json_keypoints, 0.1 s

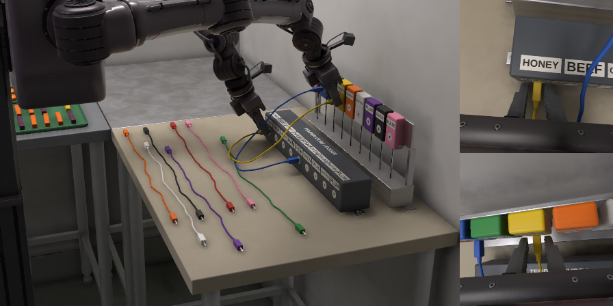R 732 51 165, 47 16 -87, -1 -98 -19, 23. L 603 204 42, 47 0 -88, -1 -100 0, 23. Base. Camera -126 -1575 812, 31 86 -40, 94 -33 0
{"right": {"points": [675.7, 31.9, 269.0, 731.9, 72.2, 168.6, 731.3, 30.1, 160.6]}, "left": {"points": [546.6, 204.9, 148.3, 602.9, 182.8, 42.4, 603.2, 225.7, 42.4]}, "base": [0.0, 0.0, 0.000]}

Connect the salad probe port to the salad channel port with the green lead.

{"right": {"points": [672.2, 29.0, 278.2, 728.4, 69.3, 177.8, 727.9, 27.2, 169.7]}, "left": {"points": [545.3, 204.6, 152.7, 601.6, 182.6, 46.9, 601.9, 225.5, 46.8]}}
